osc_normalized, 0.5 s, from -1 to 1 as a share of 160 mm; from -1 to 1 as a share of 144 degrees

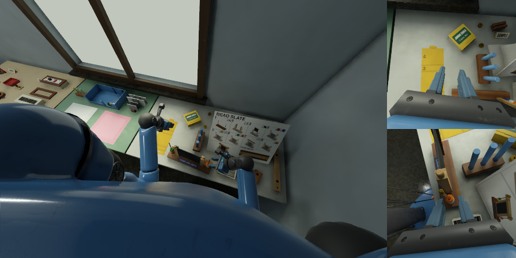R 324 -28 123, 9 55 -83, 99 -14 2, 33. L 455 283 200, 52 -11 -85, -19 -98 1, 33. Base. Camera 94 19 868, 48 14 -86, 29 -96 0

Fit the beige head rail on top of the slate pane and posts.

[0.499, -0.531, 0.067, 0.002, 0.000, -0.153, -0.15, 0.263, 0.668, -0.071, 0.000, -0.018, 0.091, 0.30, 0.000, 0.000, 0.000]
